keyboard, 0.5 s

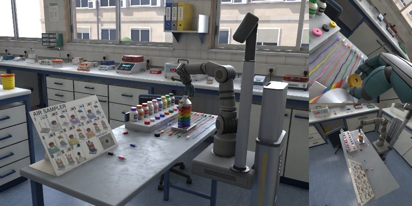R 229 408 1842, 0 100 0, 64 0 77, 25, tips 10 20 104, 19 58 106, 3 57 106. Base. Camera 606, 0 24 97, 100 -1 0

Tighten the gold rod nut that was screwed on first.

> r59 q32 z13 thumb 1 -5 0 index -1 7 -1 middle 0 9 -1
